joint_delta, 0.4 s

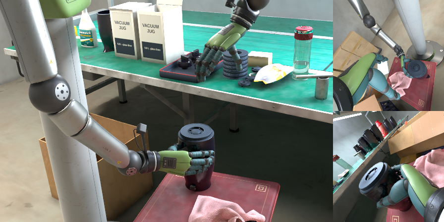R joints 10 11 -68 41 50 44 64, 409 2 590, 36 90 -25, 93 -38 0, 96, tips 17 -12 123, 21 109 123, 4 109 124, -12 106 122, -28 100 104. L joints 71 11 -90 61 113 -83 -102, 494 -20 857, -1 -1 -100, 84 55 -1, 96, tips 15 17 120, 21 -107 124, 4 -112 123, -13 -112 119, -28 -107 100. Camera 567 -1081 1244, -19 89 -42, 98 18 -7

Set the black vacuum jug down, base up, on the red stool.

R498504501507502495500500t500499500i500501499m500502499r500502500l500503499 L500500500500500500500499t500501499i500496498m500500500r500501500l499496497
